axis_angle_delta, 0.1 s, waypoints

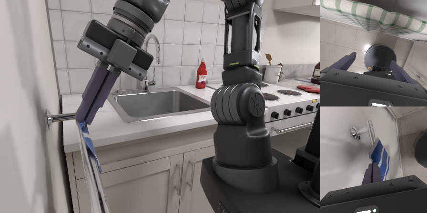R 437 -187 1118, 48 -1 -87, -87 0 -48, 2. L 327 198 1068, 0 0 -100, 0 -100 0, 110. Camera 461 147 1246, -42 -84 -33, -90 44 4

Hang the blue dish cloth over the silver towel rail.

right position: 2.6 0.0 -1.3; rotation: 0.28 -0.96 0.03 1.0; gripper: 0.0
left position: 0.0 0.0 0.0
